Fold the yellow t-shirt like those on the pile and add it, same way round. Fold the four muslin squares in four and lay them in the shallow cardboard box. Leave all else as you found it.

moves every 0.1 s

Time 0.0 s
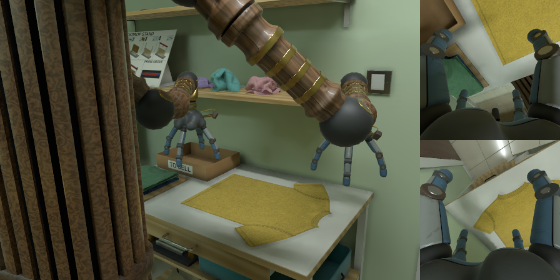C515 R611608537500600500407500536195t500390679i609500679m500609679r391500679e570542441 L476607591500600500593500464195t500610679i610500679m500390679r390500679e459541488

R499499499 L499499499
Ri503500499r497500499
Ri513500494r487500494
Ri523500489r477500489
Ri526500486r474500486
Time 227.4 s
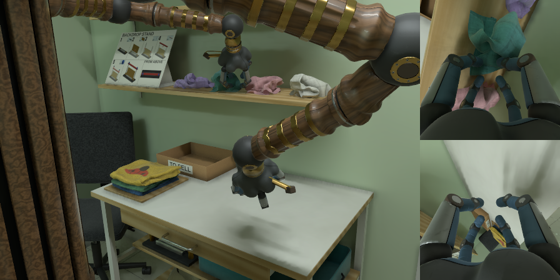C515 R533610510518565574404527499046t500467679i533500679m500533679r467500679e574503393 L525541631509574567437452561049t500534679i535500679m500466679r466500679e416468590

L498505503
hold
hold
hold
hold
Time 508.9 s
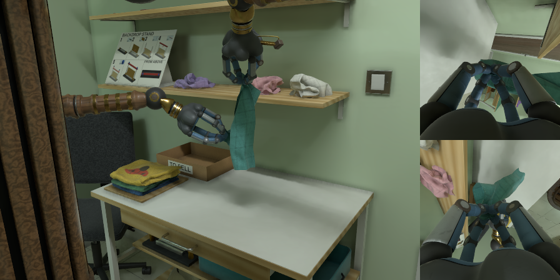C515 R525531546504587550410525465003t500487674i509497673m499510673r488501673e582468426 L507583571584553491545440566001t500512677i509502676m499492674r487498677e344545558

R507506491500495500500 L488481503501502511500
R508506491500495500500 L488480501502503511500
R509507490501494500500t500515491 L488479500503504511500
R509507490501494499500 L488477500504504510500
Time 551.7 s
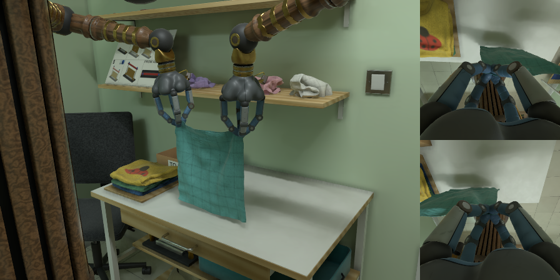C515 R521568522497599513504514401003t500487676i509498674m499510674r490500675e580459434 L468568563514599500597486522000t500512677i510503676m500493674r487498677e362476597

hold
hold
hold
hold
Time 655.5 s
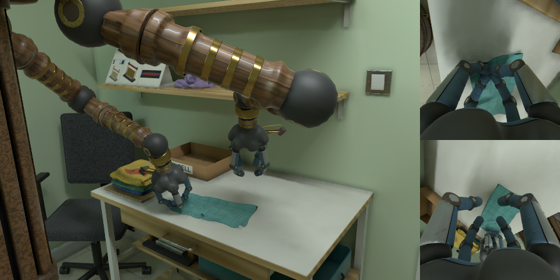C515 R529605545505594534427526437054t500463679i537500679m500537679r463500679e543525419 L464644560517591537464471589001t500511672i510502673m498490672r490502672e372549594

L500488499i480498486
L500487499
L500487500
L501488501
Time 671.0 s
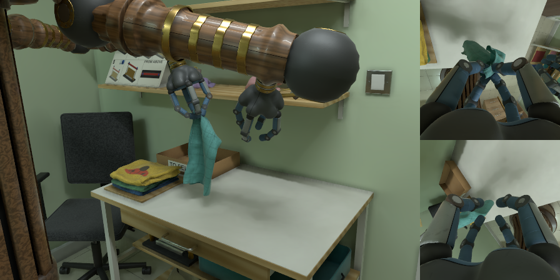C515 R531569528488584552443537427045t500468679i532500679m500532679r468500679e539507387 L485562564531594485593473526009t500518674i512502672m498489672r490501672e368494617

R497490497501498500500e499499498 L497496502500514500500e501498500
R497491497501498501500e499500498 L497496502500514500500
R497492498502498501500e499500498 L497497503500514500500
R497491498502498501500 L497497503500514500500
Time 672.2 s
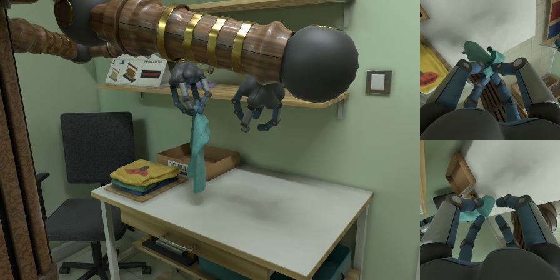C515 R530560526482581556447540425045t500468679i532500679m500532679r468500679e537506382 L483560567521594473594473478009t500518674i512502672m498489672r490501672e369503616

R498498499
hold
hold
hold
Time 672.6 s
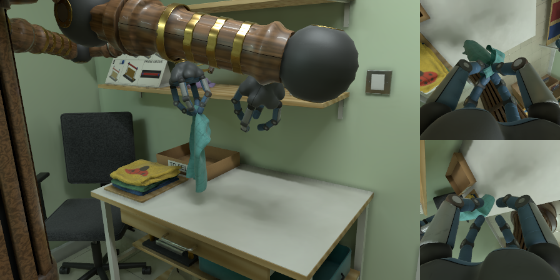C515 R530560525482581556447540425045t500468679i532500679m500532679r468500679e536506382 L483560566521594473594473478009t500518674i512502672m498489672r490501672e369503616

hold
hold
L497499500
hold
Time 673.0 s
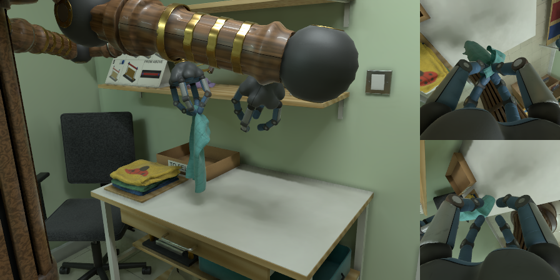C515 R530560525482581556447540425045t500468679i532500679m500532679r468500679e537506382 L483560567521594473594473478009t500518674i512502672m498489672r490501672e369503616

hold
hold
hold
hold
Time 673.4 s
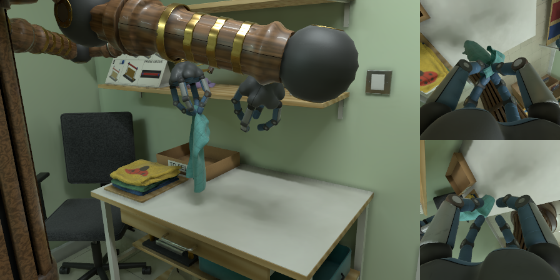C515 R530560525482581556447540425045t500468679i532500679m500532679r468500679e536506382 L483560567521594473594473478009t500518674i512502672m498489672r490501672e369503616

hold
hold
hold
hold
hold
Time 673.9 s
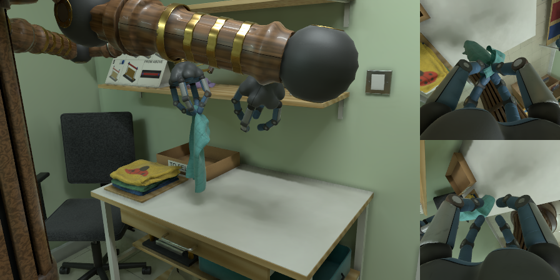C515 R530560525482581556447540425045t500468679i532500679m500532679r468500679e536506382 L483560566521594473594473478009t500518674i512502672m498489672r490501672e369503616

hold
hold
hold
L498499501502499499500
L498499502505498497500
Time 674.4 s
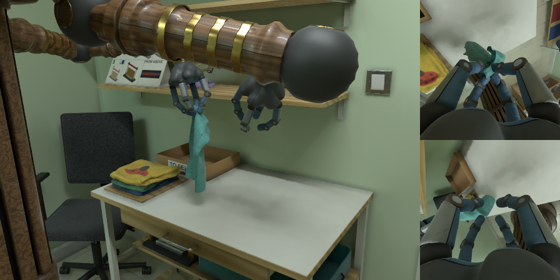C515 R530560525482581556447540425045t500468679i532500679m500532679r468500679e536506382 L483560567522594475594473479009t500518674i512502672m498489672r490501672e368503616

L498499503507496496500
L498498503509495495500
L498498504510495494500
L498498504510495494500
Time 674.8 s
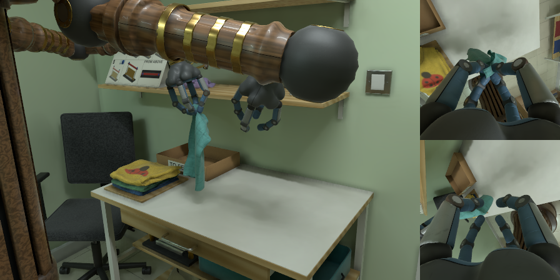C515 R529560525482581556447540425045t500468679i532500679m500532679r468500679e536506382 L483560569531595491593468482009t500518674i512502672m498489672r490501672e366500617

L498499504509495495500
L499499504509495495500
L499498505510495494500
L498499505510495494500
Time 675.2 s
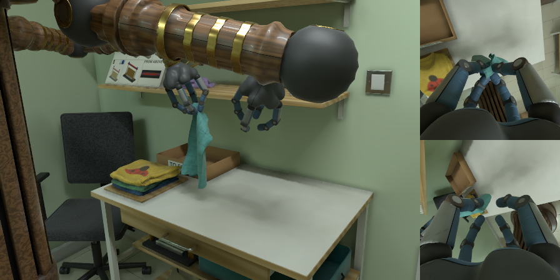C515 R530560525482581556447540425045t500468679i532500679m500532679r468500679e537506382 L483559572538592507592463484009t500518674i512502672m498489672r490501672e365498617

L498499504510495495500
L498499504510495495500
L498499504510494495500
L499499504510494494500
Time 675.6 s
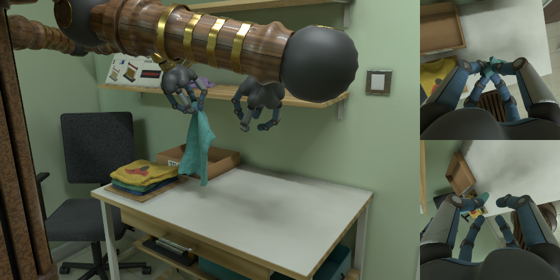C515 R530560525482581556447540425045t500468679i532500679m500532679r468500679e537506382 L483559575544587524590459486009t500518674i512502672m498489672r490501672e367497617

L499499503510495494500
L498499503510495495500
L498500504510495495500
L499499505510495494500
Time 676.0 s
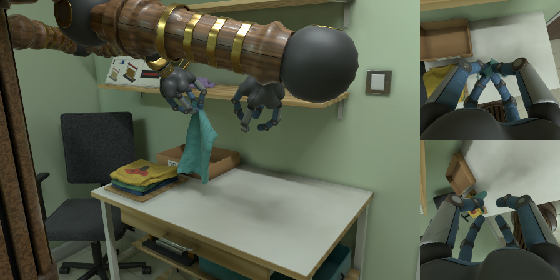C515 R530560525482581556447540425045t500468679i532500679m500532679r468500679e537506382 L484559577548578540587453486009t500518674i512502672m498489672r490501672e370497616

L499499504510495495500
L499499504510495495500
L499499504510494494500
L498500504510494494500
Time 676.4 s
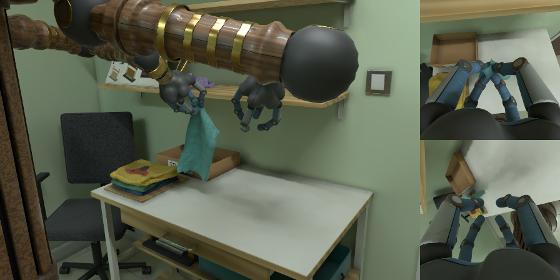C515 R530560525482581556447540425045t500468679i532500679m500532679r468500679e537506382 L484558580550567555584448486009t500518674i512502672m498489672r490501672e376498615

L498500504510495495500
L499499504510495495500
L499499505510494494500
L499500504510495494500
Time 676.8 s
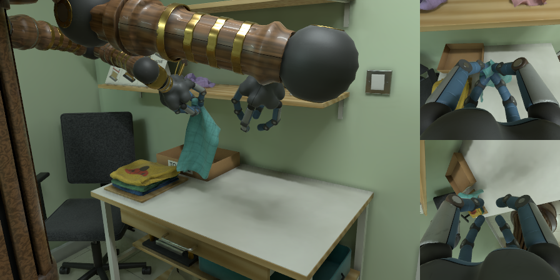C515 R530560525482581556447540425045t500468679i532500679m500532679r468500679e537506382 L484558582550553569581444484009t500518674i512502672m498489672r490501672e383499612

L499500504510495495500
L499500504510494495500
L499500504509495495500
L499500503507496496500
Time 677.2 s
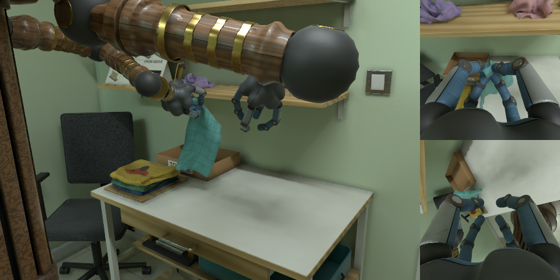C515 R530560525482581556447540425045t500468679i532500679m500532679r468500679e537506382 L484558585548539579578441482009t500518674i512502672m498489672r490501672e390501609

L499499502506497497500
L498499502504498498500
L498499501502499499500
hold
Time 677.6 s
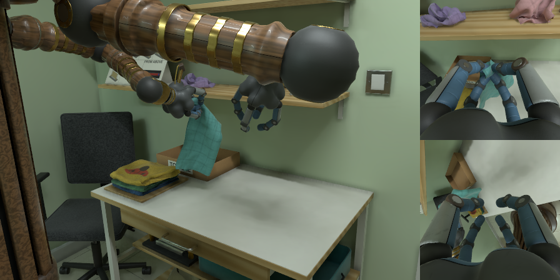C515 R530560525482581556447540425045t500468679i532500679m500532679r468500679e537506382 L484557585547534582578440481009t500518674i512502672m498489672r490501672e392502608

hold
hold
hold
hold
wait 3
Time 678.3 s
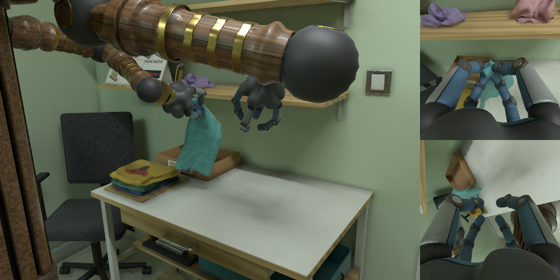C515 R530560525482581556447540425045t500468679i532500679m500532679r468500679e537506382 L484557585547534582578440481009t500518674i512502672m498489672r490501672e393502608

hold
hold
hold
hold
R498499502499501502500 L498499500500501500500
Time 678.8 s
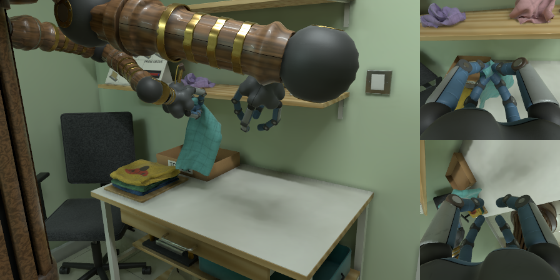C515 R529560526482581556447539425045t500468679i532500679m500532679r468500679e537506382 L484557585547534581578440481009t500518674i512502672m498489672r490501672e393502608

R497499504498502504500 L498499499500503500500
R496499506497504506500 L497499499500506499500
R495499507497505508500 L497500499500508499500
R495499508497505509500 L497500499500508500500
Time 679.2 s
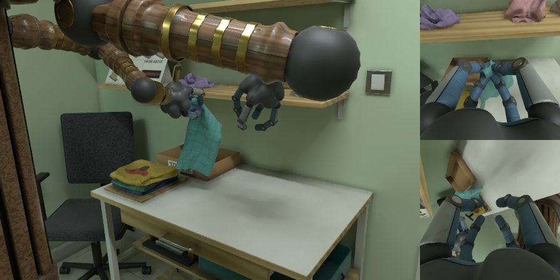C515 R528560528476581553438530427045t500468679i532500679m500532679r468500679e539506386 L484558585554534577575439473009t500518674i512502672m498489672r490501672e389499610

R495500508496505509500 L496499497500508500500
R495500508496506508500 L497499498500508500500
R496500508496506508500 L497499498500509500500
R495499508496505509500 L497499498500509500500
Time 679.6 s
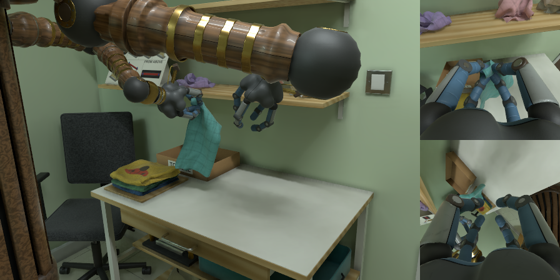C515 R527560532470581550429516432045t500468679i532500679m500532679r468500679e541507392 L484557583564534569571440464009t500518674i512502672m498489672r490501672e384495613

R495499508496505509500e506501513 L497499498500508500500
R495500508497505508500e506499514 L497499498500508500500
R496500508497505508500t500499500i501500500m500501500r499500500 L497499498500509500500
R495499508496505509500 L497499498499509500500
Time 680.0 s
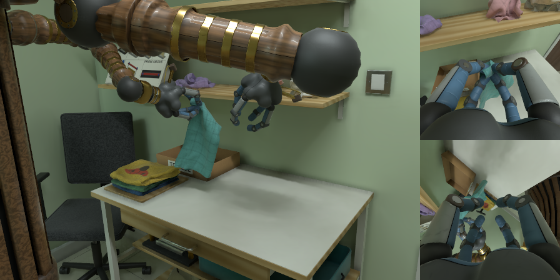C515 R525561536463579548423502437046t500467679i533500679m500533679r467500679e543507397 L483557582572534561566440455009t500518674i512502672m498489672r490501672e378490615

R495499508496506509500 L497499498499508500500
R495499508496506508500 L496500499500508500500
R495500508496505508500 L497499498500509499500
R496500507497505509500 L497499498500509499500
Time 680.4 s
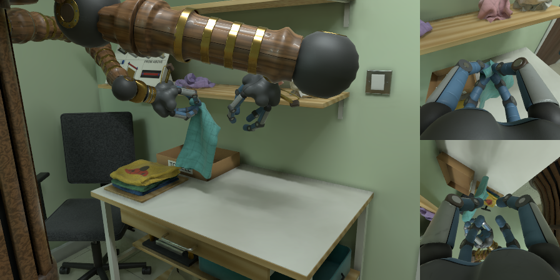C515 R523561539456577546418487444046t500467679i533500679m500533679r467500679e545508402 L483557581579534551560440447009t500518674i512502672m498489672r490501672e372485617

R495500507497506509500t500499500i501500500r499500500 L497500498500508500500
R495500508496506508500 L497499499500508500500
R495499508496505508500e504500514 L497498498500509500500
R496499508496505509500 L497499498500509500500
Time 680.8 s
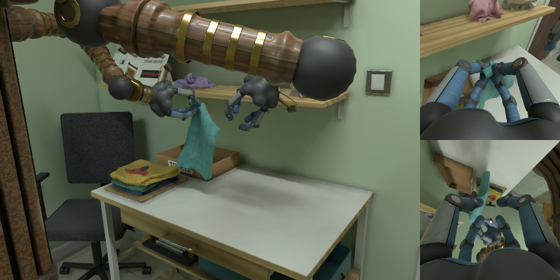C515 R521561543450574546416473452047t500466679i534500679m500533679r466500679e545510406 L483557580585534541553440440009t500518674i512502672m498489672r490501672e365480618

R495500508496505509500 L497499499500508500500
R496500507497505508500 L497499499499508500500
R496500507497506508500m500501500r499500500 L497499498499509500500
R495500508496506509500 L497499498500509500500
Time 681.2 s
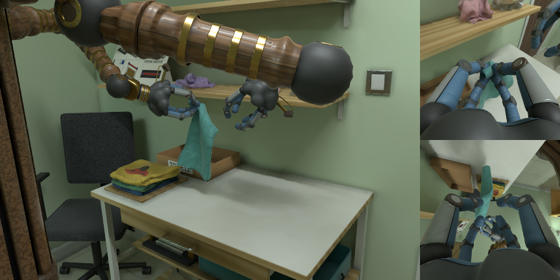C515 R520561546444569546417459462048t500466679i534500679m500534679r466500679e546512409 L482557579589534529545440434009t500518674i512502672m498489672r490501672e359475619

R495500508496505509500m500501500e502503512 L497499498500508500500
R496499507497505507500 L498500498500507500500
R496499506497504506500 L498499499500507499500
R496500504498503505500 L497499499500505499500
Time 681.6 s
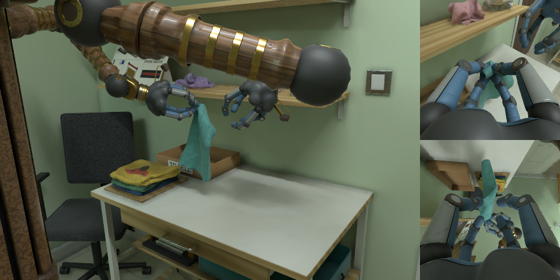C515 R518561549440565546420448470048t500466679i534500679m500534679r465500679e546514413 L482557578592534520537440430009t500518674i512502672m498489672r490501672e354473620

R497500503499502503500 L497499499500503500500
L498499499500502500500
hold
R498499499500500500500
hold
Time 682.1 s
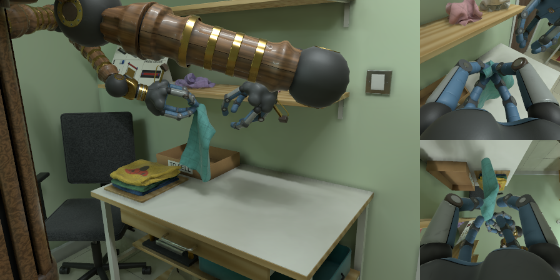C515 R518561550439564547421446471048t500466679i534500679m500534679r465500679e546515413 L482558578592534518536440429009t500518674i512502672m498489672r490501672e353472620

R498499500
hold
hold
R498498500
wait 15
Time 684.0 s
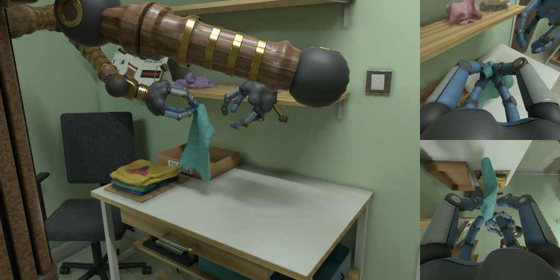C515 R518561550439564547421446471048t500466679i534500679m500534679r465500679e546515413 L482558578592534518536440429009t500518674i512502672m498489672r490501672e353472620

R498499500500499500500 L498499500500503500500
R498500500500498501500 L498499500500505500500
R498500499501496501500 L497499499500508500500
R498501498501495501500 L497499498500511500500
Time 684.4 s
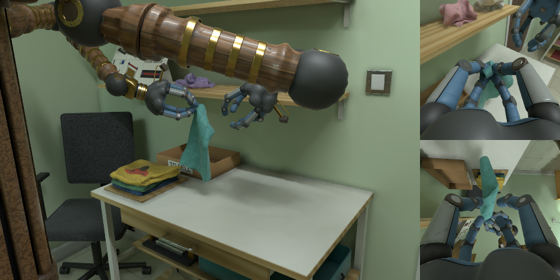C515 R518561549436563544423445467048t500466679i534500679m500534679r465500679e546516415 L482557577594534509529440426009t500518674i512502672m498489672r490501672e349471620

R498501498500495501500 L497499499500512500500
R497501498500494501500 L496499498500512500500
R497501498501494501500 L496499498500512500500
R497501498501495501500 L497499498499512500500
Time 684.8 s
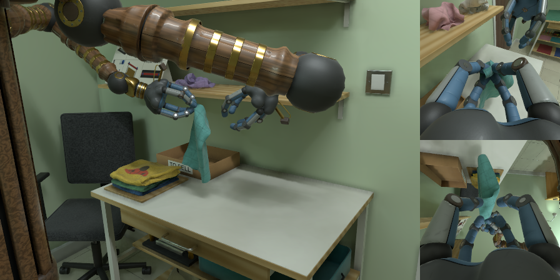C515 R517562548432561539427444460048t500466679i534500679m500534679r465500679e546518418 L481557576594534492515440422009t500518674i512502672m498489672r490501672e341471620

R497501498501495501500e502500510 L497499498499512500500
R497500498501495501500 L497499498500512499500
R497500498500495501500 L497499498500512499500
R496501498500494501500 L497499497500512500500
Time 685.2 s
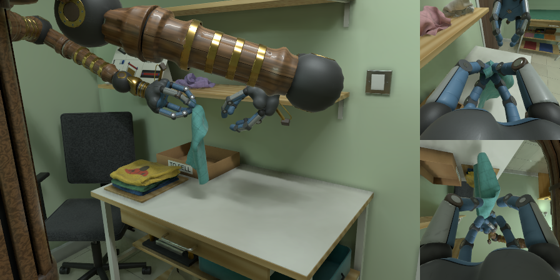C515 R516563547428560534432443454048t500466679i534500679m500534679r465500679e546518420 L480557574591534475501440420009t500518674i512502672m498489672r490501672e329483619

R496501498501494501500 L497499497500512500500
R497501497501495501500 L498499497500512500500
R498501497500495501500 L498499497500512500500
R497500497500494501500 L498499496499511500500
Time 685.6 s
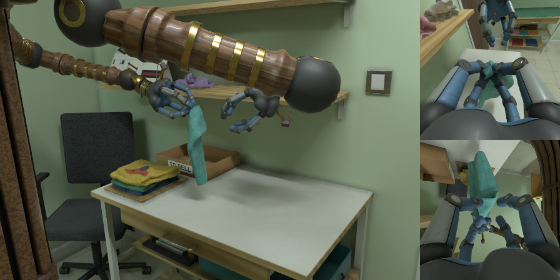C515 R515564546424558528437442448048t500466679i534500679m500534679r465500679e546519423 L479557573585535459487440421009t500518674i512502672m498489672r490501672e319506615

R497500497501494502500 L498499496499511500500
R497501497501495502500 L498499496500512499500
R496502497500495501500 L498499496500512499500
R495501498500494501500e502497513 L498499495500512500500
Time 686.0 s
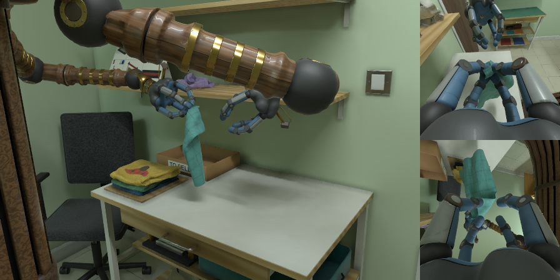C515 R514564545420556522443441443048t500466679i534500679m500534679r465500679e546521427 L478557571576534445473440425009t500518674i512502672m499489672r490501672e320520611

R495501498500494501500 L498499495500512500500
R495501498500494501500 L499499495500512500500
R494501498500495501500 L499499495500512500500
R494500498500495501500 L499499495500511500500
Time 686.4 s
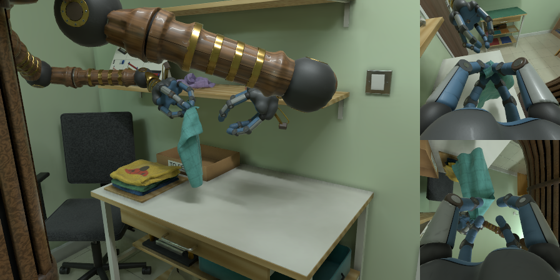C515 R512565544418555515449440438048t500466679i534500679m500534679r465500679e546520431 L478557569565534432460440431009t500518674i512502672m499489672r490501672e327525611

R494500497500494502500 L498500495500511500500
R493501498500494502500 L498499494500512500500
R492501499500495501500 L499499494500512500500
R492500498501495501500 L499499495500511500500
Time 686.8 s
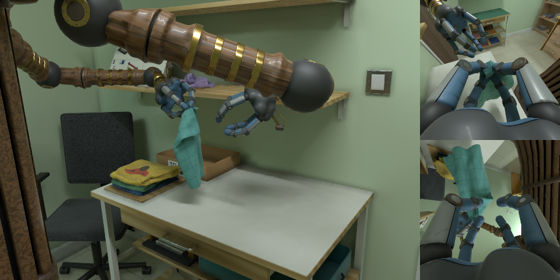C515 R509565543415552508456439434048t500466679i534500679m500534679r465500679e546521435 L477557566552534422448439440009t500518674i512502672m499489672r490501672e335526611

R492500497501494501500 L499500494500511500500
R492501498500494501500 L499500494500512500500
R493501499500495501500e501498513 L499499495500511500500e525494502
R494501499500496501500 L499499495500509500500t500485491
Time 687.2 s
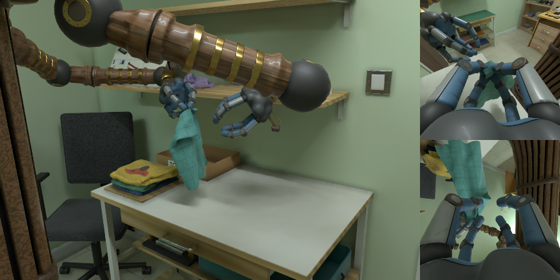C515 R507566542414551502463439430048t500466679i534500679m500534679r465500679e546522438 L477557564538534414439439449009t500518674i512502672m499489672r490501672e345524612

R495500498500497501500 L498499495500507500500
R495499498500498501500 L498499497500504500500
L499499498500502500500
hold
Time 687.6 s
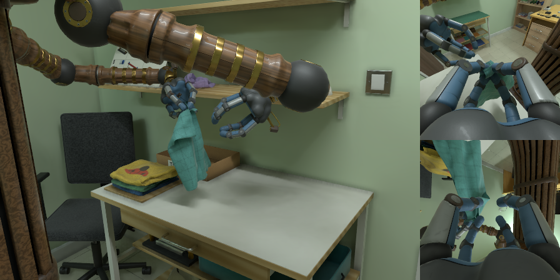C515 R505566542413550500465439429048t500466679i534500679m500534679r465500679e546522439 L477557562533534412436439453009t500518675i512502672m499489672r490500672e349524612

hold
L498499500
hold
hold
hold
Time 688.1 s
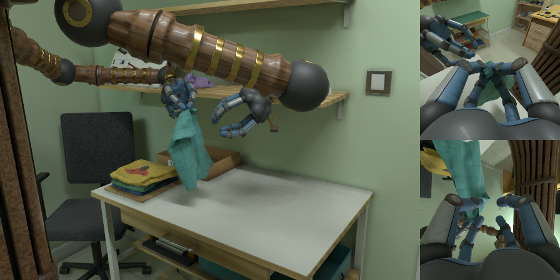C515 R506566542413550500465439429048t500466679i534500679m500534679r465500679e546522440 L476557563533534412436439453009t500518675i512502672m499489672r490500672e349524612

hold
hold
hold
hold
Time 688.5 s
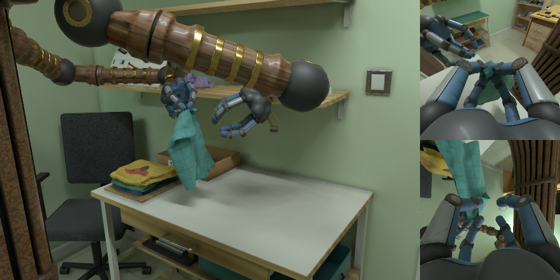C515 R506566542413550500465439429048t500466679i534500679m500534679r465500679e546522440 L476557563533534412436439453009t500518675i512502672m499489672r490500672e349524612

hold
hold
hold
hold
hold
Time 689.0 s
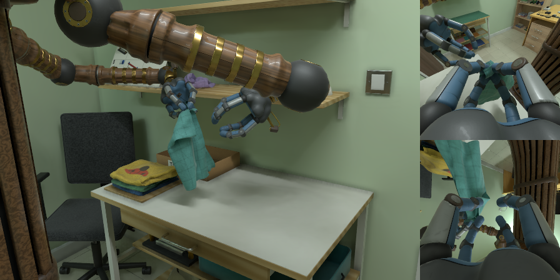C515 R506566542413550500465439429048t500466679i534500679m500534679r465500679e546522440 L476557563533534412436439453009t500518675i512502672m499489672r490500672e349524612

hold
hold
hold
hold
R497500503500499499500
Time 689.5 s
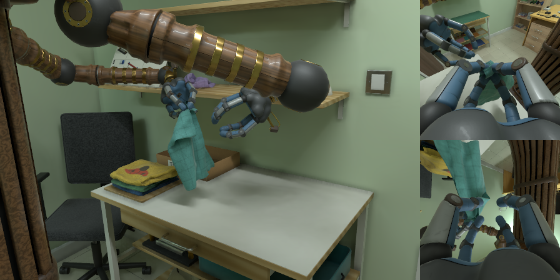C515 R506566542413550500465439429048t500466679i534500679m500534679r465500679e546522440 L476557563533534412436439453009t500518675i512502672m499489672r490500672e349524612

R495501507500498499500
R492502511500496499500
R491503513500496499500r501500500
R489503514500496498500e499497525
